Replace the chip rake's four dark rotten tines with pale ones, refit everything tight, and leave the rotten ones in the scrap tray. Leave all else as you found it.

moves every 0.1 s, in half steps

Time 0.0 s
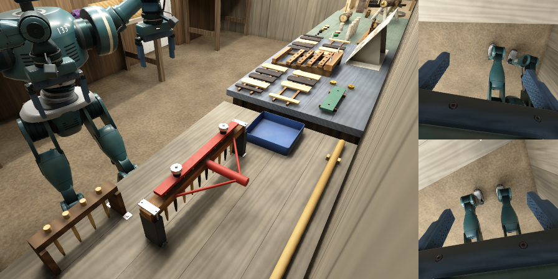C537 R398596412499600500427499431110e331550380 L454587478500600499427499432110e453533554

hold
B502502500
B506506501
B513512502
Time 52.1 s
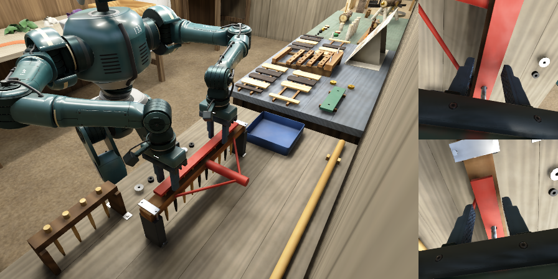C537 R470633375500600500417500556042e396569371 L506633424500600500417500556042e526573496

R499502501500500500460 L500502500500500500460
R499502501500500500460 L500502500500500500460
R500500500500500500460 L500500500500500500463
hold
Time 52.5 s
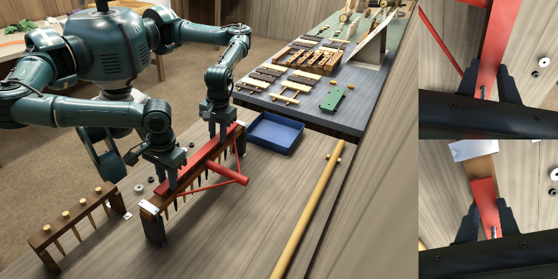C537 R470633375500600500417500556028e396569371 L505633424500600500418500557027e526574496

hold
hold
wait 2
R500478500 L501476499
R497452503 L500452500
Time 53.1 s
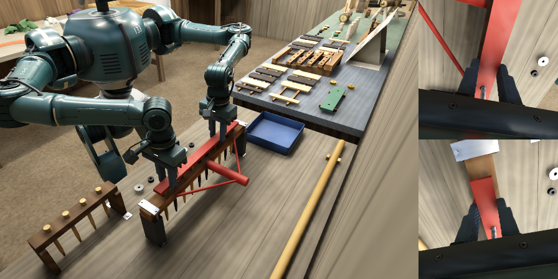C537 R470630375500600500417500556027e396568371 L505630424500600500417500556027e526573496

R488428511 L491428508e501460507
R476424521 L478424520e501454510
R445448546 L446448545
R421482565e438484491 L423482564
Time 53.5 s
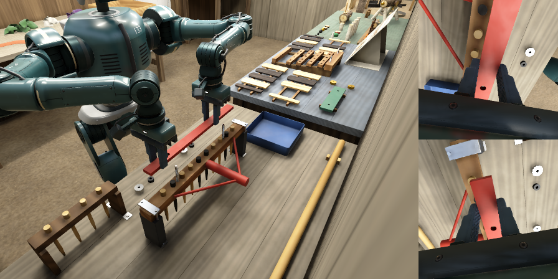C537 R462618382501600499418501557027e390562371 L498618430500600500418501557027e527565499

R421524565 L423524564
R433556554 L433556554
R449584542 L449584542
R466596528 L467596529
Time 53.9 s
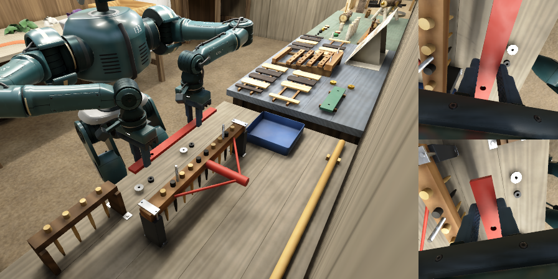C537 R450631392500600500418500557027e379565369 L485631441500600500418500557027e528570502

R482608516e496528496 L481606517e500550497
R490610506e509542498 L491608508e496548493
R496610501 L497610503
R499608499 L499608501
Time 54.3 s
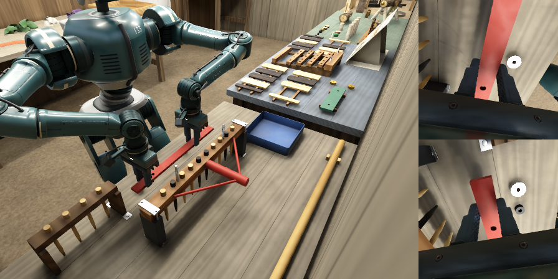C537 R448654394500600500418500557027e380575368 L483654442500600500418500557027e528581501

R501604499 L500604500
R501594499 L500592500
R500570500 L500568500
R500542497 L500542500
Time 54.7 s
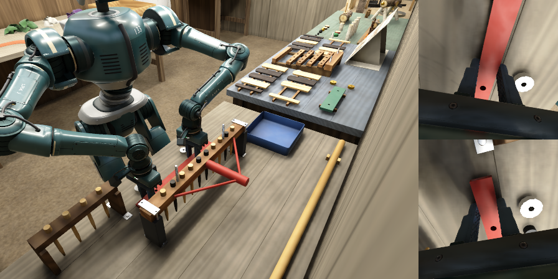C537 R448672394500600500418500557027e384584369 L483671442500600500417500556027e525592500

R500518497 L501516499
L501504501
hold
hold
R500500500499500501513 L500500500500500500513
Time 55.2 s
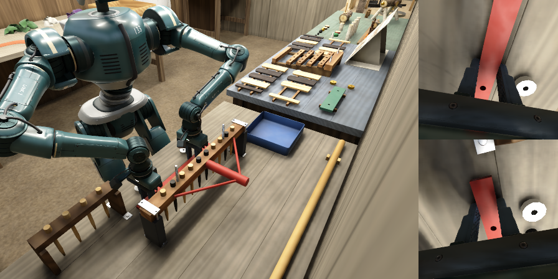C537 R448673394500600500418500557027e384586370 L483673442500600500417500556028e525593500

hold
hold
L500498500
hold
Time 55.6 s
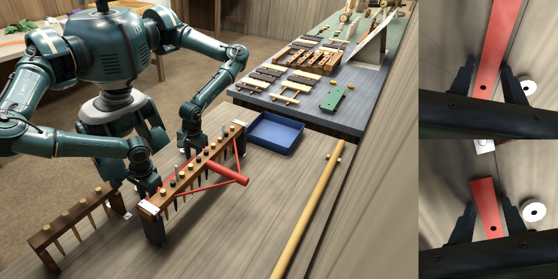C537 R448673394500600500418500557040e385586370 L483673442500600500417500556040e525593500

hold
R500488500 L500488500
R500468500 L500464500e507476502
R500440500500500500490 L500434500499500501490e512460508
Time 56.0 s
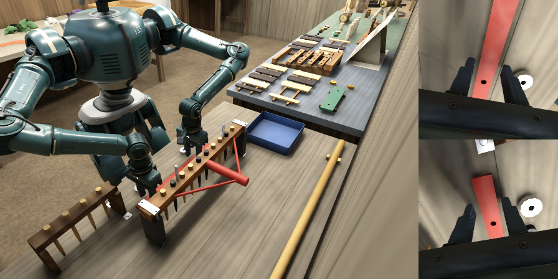C537 R448668394500600500418500557039e384584369 L483667442500600500417500556040e526591500

R500416500 L499410499496500504500e516452518
R499402499 L497396497491500505500e517450525
R497396497 L498390494490500506500e515448526
R489396491 L498390491491500508500e511448522
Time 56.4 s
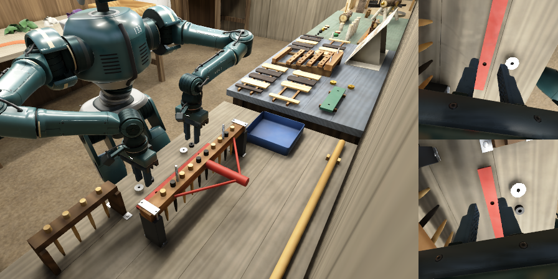C537 R447648393500600500417500556030e380575368 L483645441496600493417500556030e529581504

R481398482 L497390481491500508500
R468408470e449458503 L493394466490500506500
R454420458e432468505 L492402449490500506500
R442440444e422482508 L490416431491500508500
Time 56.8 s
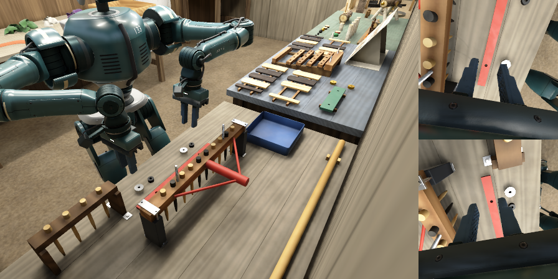C537 R440629386500600500418501557030e369566369 L481623433491599486417500556030e529571504

R433464434e417498512 L487436413491500508500
R426482429e414502518 L485458399490500506500
R425492428 L485478390488500505500
R424498426 L484490386488500505500
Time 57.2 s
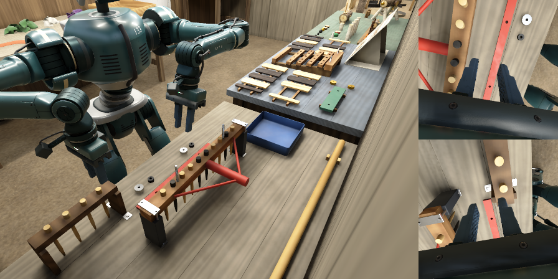C537 R424625371500600500417500556030e351567373 L478615412486597479417500556030e523568491

R423500426 L484498386490500506500
R422502428 L484500386488500508500e449504428
R422502428 L483500384487500506500
R426508429 L485512393488498505500
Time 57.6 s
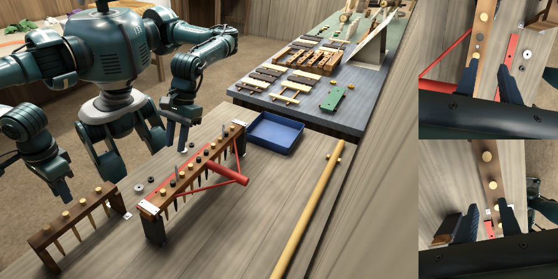C537 R408625356500600500417500556030e337570378 L474614388480594472418500557030e512569475

R429520432 L488538409491498505500
R444534446 L494554436494500502500
R469542471 L497558470
R489534491 L502544493
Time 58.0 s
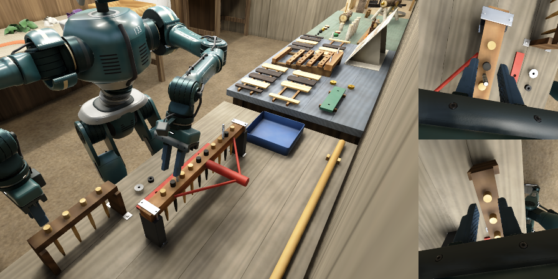C537 R398633347500600500417500556030e332573381 L473625377479593470417499556030e503576466

R499516499 L503522500
L501506501
hold
hold
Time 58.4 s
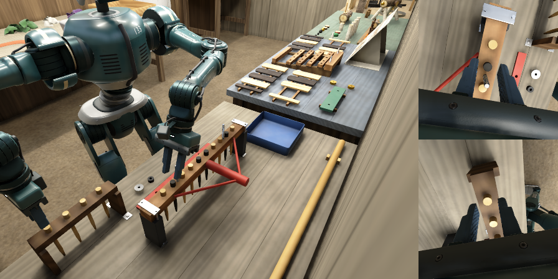C537 R398634347500600500418500557030e332573382 L473626377479593469417500556030e503577467

R504522502 L500522503
R508542503 L497544505
R505548503 L497548505
R503540500 L499538501
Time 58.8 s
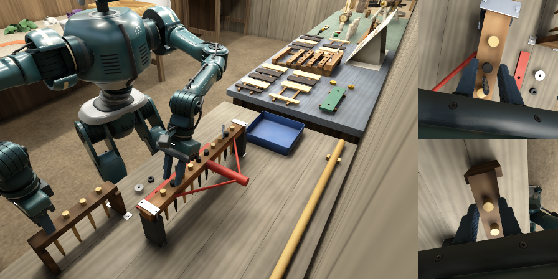C537 R399642347500600500418500557030e333574381 L473634378479593469417500556030e503581467

R500522500 L500522500
R500508500
L500500500
R500500500500500500470 L499500501500500500470
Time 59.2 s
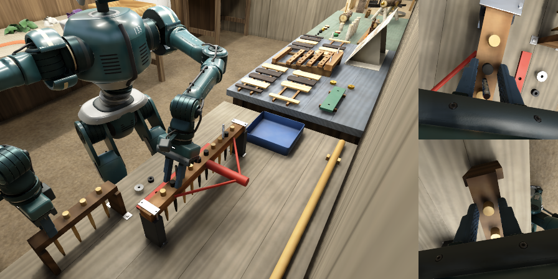C537 R399644347500600500418500557030e333574380 L473636378479593469417500556030e503583467

L500500500e501492501
hold
hold
hold
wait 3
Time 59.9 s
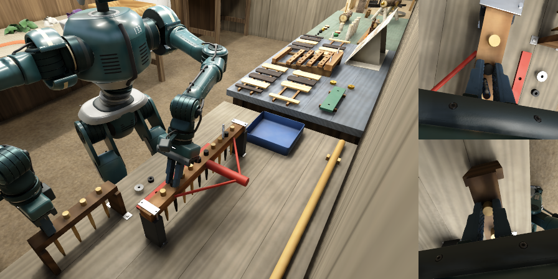C537 R399644347500600500418500557015e333574380 L473636378479593469417500556014e503582467

R500476500 L500474500
R500450500 L500446500
R501420501 L500416500
R499400501 L500398500
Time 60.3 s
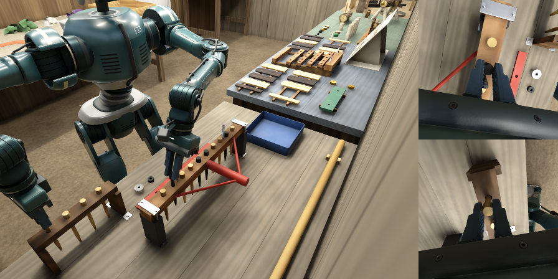C537 R399634347500600500417500556015e332573381 L473626378479593469417500556014e504577467

R500390500 L500388500e495436497
R500390500e509478498 L500386500
R504390502 L500386500
R511390506 L501386501
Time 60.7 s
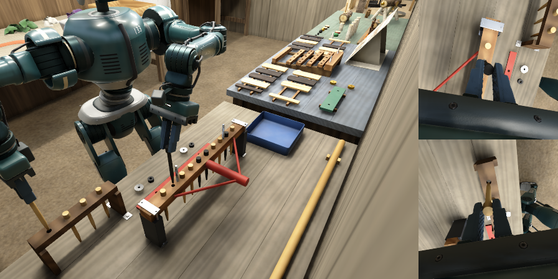C537 R399610347500600500417500556015e333569381 L473601378479593469417500556014e502564466

R532404515 L513396512
R553414523 L531404526
R576434531 L560432549504498496500
R591456539e566458478 L578464567512498492500
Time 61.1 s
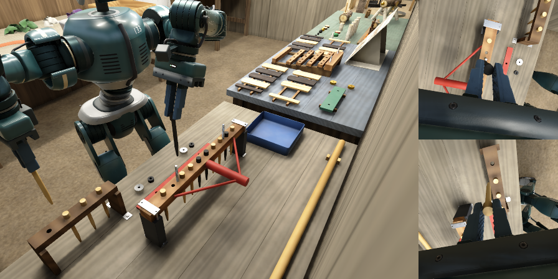C537 R409592351500600500417500556015e343562376 L479582383480593470417500556014e503555470

R600478543 L586490576518500490500e543482545
R602490543501500499500 L588504577521500487500e539486543
R602498543 L589514579522500486500e538494546
R602500543 L590520580522500486500
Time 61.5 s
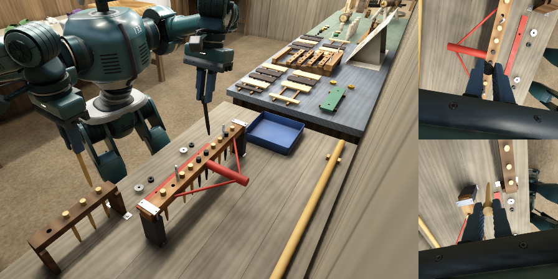C537 R431589361500600500417499556015e360555372 L498582400489598483417500556014e512552480

R601500544 L589524579522500486500
R601500544 L586528576522500486500
R602500543 L586534576522500486500
R601502544 L585538574519500486500e528504547
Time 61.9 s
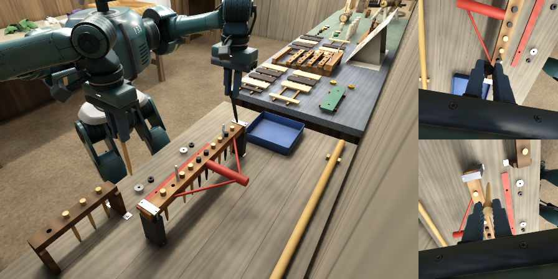C537 R452589370500600500418500557015e380551372 L517588416499600499417500556014e519554489

R600508543 L582542574519500486500e524492548
R594518539 L582544574521500487500e520494544
R568548528 L581546573522500486500e519506539
R535578515 L582550571522500486500e519516537
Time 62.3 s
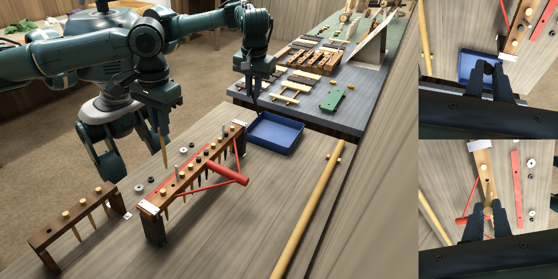C537 R471594378499600500418500557015e397551375 L534597432509599513417500556014e524554499

R511576503 L578548570521500487500e518518535
R503554500 L578546570519500486500e516518534
R500526500 L579548571519500486500e514516531
L578552570521500487500
